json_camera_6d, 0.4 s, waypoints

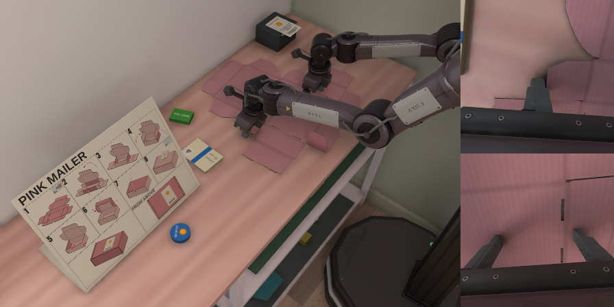R 279 -188 1536, 0 64 77, 56 -64 53, 110. L 49 -63 1429, -15 55 82, 56 -64 53, 0. Base. Camera 1076, 0 -64 -77
{"right": {"position": [0.279, -0.188, 1.536], "rotation": [-0.830, -0.429, 0.356, 0.558, -0.638, 0.531], "gripper": 0.110}, "left": {"position": [0.049, -0.063, 1.429], "rotation": [-0.817, -0.534, 0.217, 0.558, -0.638, 0.531], "gripper": 0.000}, "base": [0.000, 0.000, 0.000]}

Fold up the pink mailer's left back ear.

{"right": {"position": [0.279, -0.184, 1.542], "rotation": [-0.826, -0.436, 0.358, 0.564, -0.635, 0.527], "gripper": 0.110}, "left": {"position": [0.054, -0.077, 1.426], "rotation": [-0.817, -0.534, 0.217, 0.558, -0.638, 0.530], "gripper": 0.000}, "base": [0.000, 0.000, 0.001]}
